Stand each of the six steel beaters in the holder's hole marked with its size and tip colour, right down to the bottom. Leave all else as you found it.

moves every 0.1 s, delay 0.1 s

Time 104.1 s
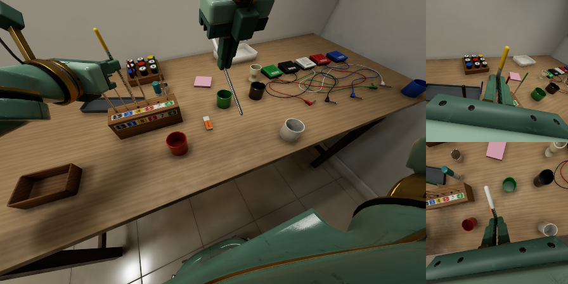C555 R505544334490597524591500541006e583500314 L439543339513526596599500487007e378547242

L500504499
L500503499
L500502499
L500502499
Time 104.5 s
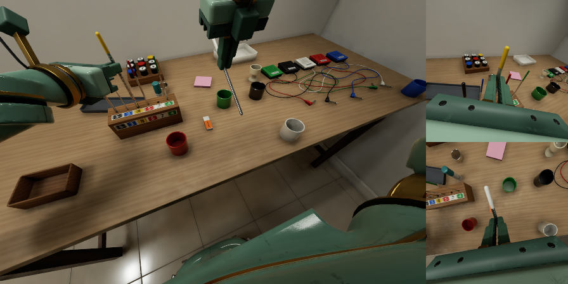C555 R505544334490597524591500541006e583500314 L439545339513526596599500487007e378548241

L500502500
L500502500
L501502499
hold
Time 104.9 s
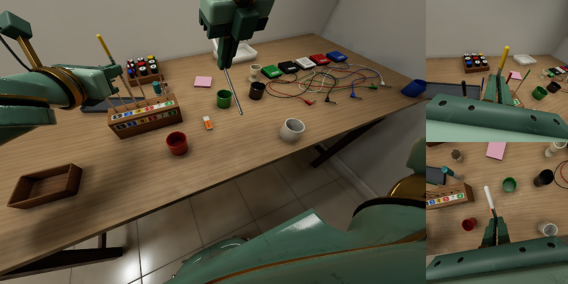C555 R505544334490597524591500541006e583500314 L438546340513526596599500487007e378549241

L500500499
hold
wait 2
L500502499
L500505499
